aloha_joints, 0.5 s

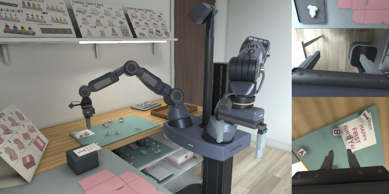R joints 15 46 -10 60 -12 68 -6, 572 -426 879, 0 0 -100, -20 -98 0, 36. L joints 21 14 -3 76 -18 82 -23, 422 463 1051, 0 0 -100, 0 -100 0, 110. Torso joints 468. Base. Camera 949 758 1339, -55 -80 -23, -82 58 -4
[0.372, 0.244, -0.055, 1.319, -0.306, 1.438, -0.405, 1.00, 0.260, 0.796, -0.168, 1.040, -0.217, 1.191, -0.096, 0.33, 0.468, 0.000, 0.000, 0.000]

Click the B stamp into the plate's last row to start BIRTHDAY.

[0.374, 0.234, -0.055, 1.327, -0.305, 1.436, -0.408, 1.00, 0.260, 0.786, -0.169, 1.053, -0.218, 1.186, -0.096, 0.33, 0.468, 0.046, 0.003, -0.001]
